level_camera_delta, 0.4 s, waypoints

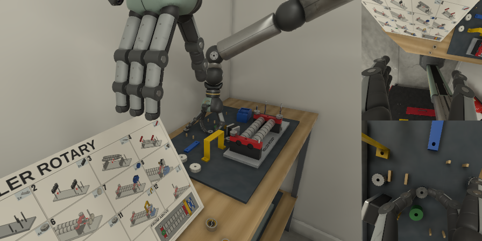R 103 444 827, -8 98 -18, -91 0 41, 21, tips 0 -20 145, 23 99 133, 0 18 146, -23 102 130. L -13 80 287, 0 100 1, 55 0 83, 126, tips 0 76 145, 23 -74 147, 0 -74 147, -23 -74 147. Base. Camera 473, -3 43 90, 100 6 0

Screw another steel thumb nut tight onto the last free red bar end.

R500485500500499500483t500506498i500492506m500492498r500491508 L500500500500500500500 B500500500
